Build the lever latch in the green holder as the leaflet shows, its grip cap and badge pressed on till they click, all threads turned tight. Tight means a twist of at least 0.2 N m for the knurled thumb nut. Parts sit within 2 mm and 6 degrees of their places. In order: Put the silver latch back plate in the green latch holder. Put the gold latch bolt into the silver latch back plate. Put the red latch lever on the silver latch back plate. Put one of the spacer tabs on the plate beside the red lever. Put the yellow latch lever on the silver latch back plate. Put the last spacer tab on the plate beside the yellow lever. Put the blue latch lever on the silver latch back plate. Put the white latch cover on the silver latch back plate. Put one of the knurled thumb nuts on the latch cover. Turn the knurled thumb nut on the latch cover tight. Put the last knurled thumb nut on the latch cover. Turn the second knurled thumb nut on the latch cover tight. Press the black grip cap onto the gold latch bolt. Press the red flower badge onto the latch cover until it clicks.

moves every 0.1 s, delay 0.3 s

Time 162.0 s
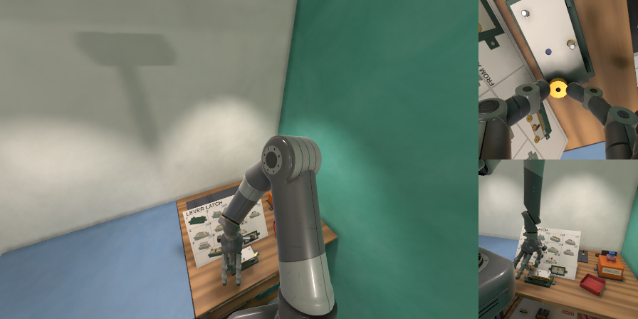C534 R492707347500600500490500401019t500478675i530614665m500520677r470614665e527549322

R500500500500552500500t500500499i500505497m500499500r500505497
R500499500500538500500t500498500m500501500
R500500500500511500500t500497500m500503500
R500500500500484500500t500497500m500503500
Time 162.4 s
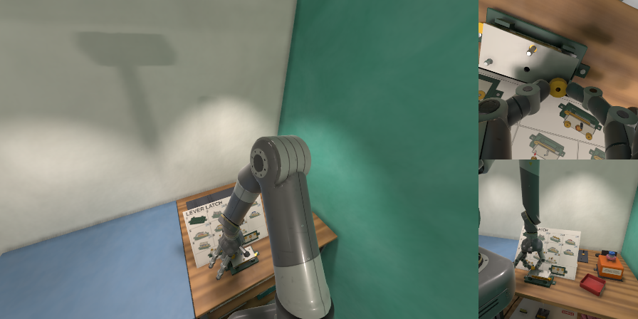C534 R492708347500600500420500440019t500478675i530606671m500520678r470606671e520548319

R500500500500461499500
R500500500500449499500i500503498m500502500r500502498
R500500500500447500500t500499500i500508494m500502500r500508495
R501500500500447500500t500499500i500509492r500510493
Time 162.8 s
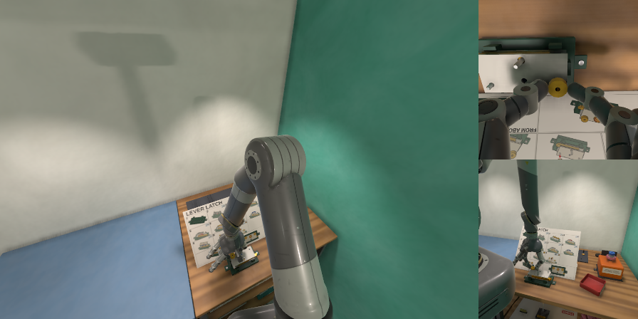C534 R492707347500600500412500452026t500474676i530612668m500523678r470611667e520548318

R501500500500447500500i500507494r500509493e515503507
R500500500500447500500i500506494r500505495
R500500500500448500500i500505496r500503497
R500500500500448500500t500504500m500495500
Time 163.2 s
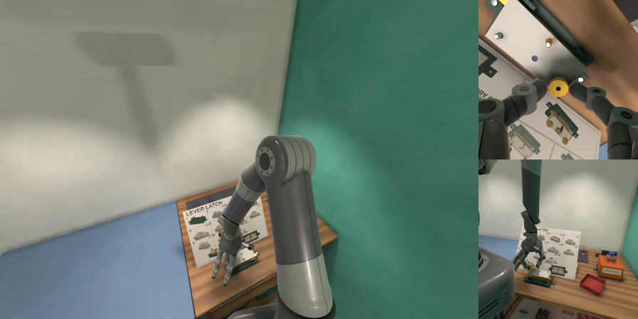C534 R492707347500600500466500406029t500473676i530618663m500525678r470618662e525549321

R500500500500448500500
R500500500500460500500t500504500
R500500500500482500500t500501500m500496499
R500500500500496500500t500504498i500497503m500492496r500501499
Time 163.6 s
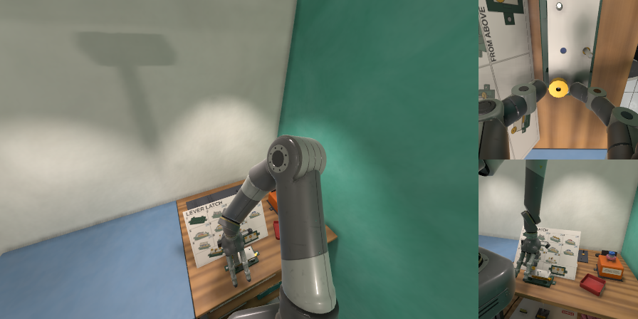C534 R492707347500600500547500412028t500473676i530625657m500525678r470620661e533551325

Rt500508497i500492506m500486495r500496503
Ri500491508r500493506
R499500500500503500500t500509497i500492506m500487495r500493506
R499500500500508500500i500492506r500495504
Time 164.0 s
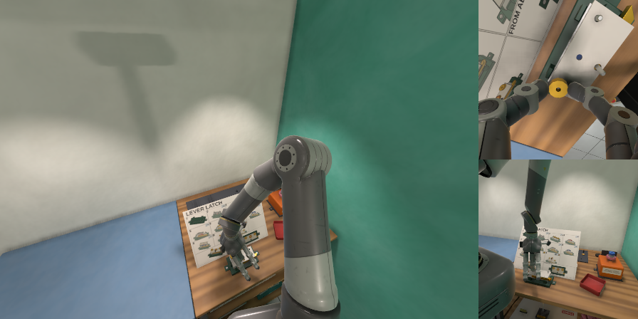C534 R492707347500600500576500435022t500476675i530623658m500521678r470620661e536552326

R500499500500521500500i500492506r500495503
R500499500500538500500i500492505m500486496
R499500500500549500500i500492505r500498501
R499500500500553500500i500495503r500495503
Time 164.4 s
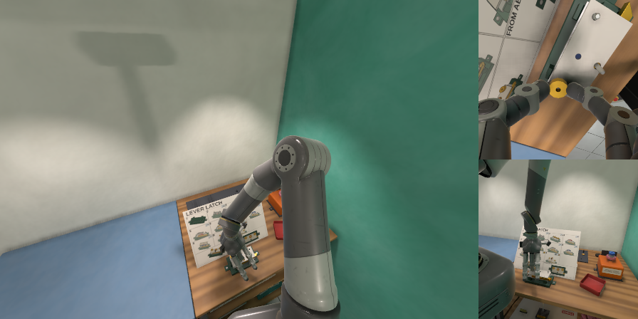C534 R492708347500600500572500430020t500477675i530614666m500521677r470612668e535552326

R500499500500553500500i500494503r500494504e482494491
R500500500500553500500
R500500500500553500500t500507498m500488495
R500500500500553500500i500496502r500499500
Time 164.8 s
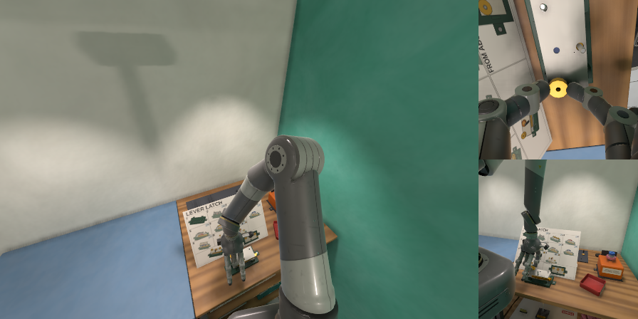C534 R492708347500600500510500401020t500477675i530605672m500521678r470607670e530550323

R500500500500552500500t500503499i500499501m500494498r500501500
R500500501500552500500t500501500i500501499m500500501
R500500501500538500500t500499500i500502499m500501500
R500499500500511500500t500497500m500502500
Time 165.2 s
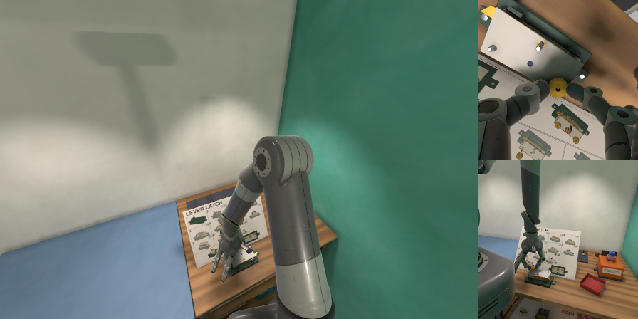C534 R492708347500600500426500433020t500477675i530599674m500520678r470602674e520548319

R500500500500484500500m500502499
R500500500500462500500
R500500500500449500500i500503498m500502500r500502498
R501500500500446500500t500499500i500513492m500502500r500511492
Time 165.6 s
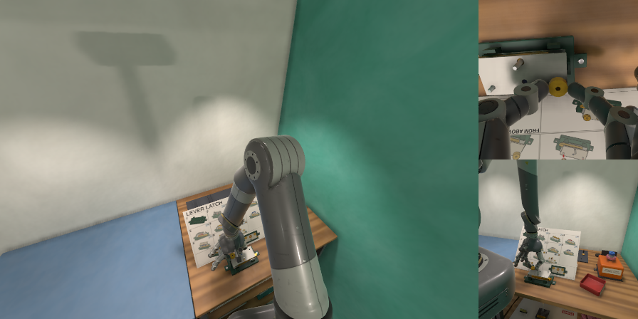C534 R492707347500600500405500469024t500475675i530601674m500523678r470604673e518548318

R500500499500447500500i500516490r500514490e514503506
R500500499500448500500i500516489r500516488
R500500500500447500500t500499500i500512491r500512491
R501500501500447500500i500508493
